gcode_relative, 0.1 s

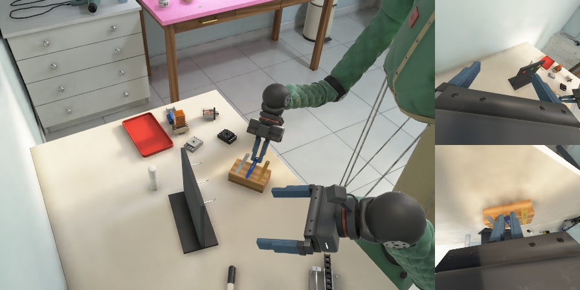R 560 177 50, 21 57 -80, -94 34 0, 13. L 546 625 359, 90 -20 -39, -21 -98 0, 110. Camera 613 1042 939, 6 -71 -70, -99 -11 2

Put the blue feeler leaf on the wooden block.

T1 G91 G1 X0.2 Y0.0 Z-1.3 A0.0 B0.0 C0.0 S8.8
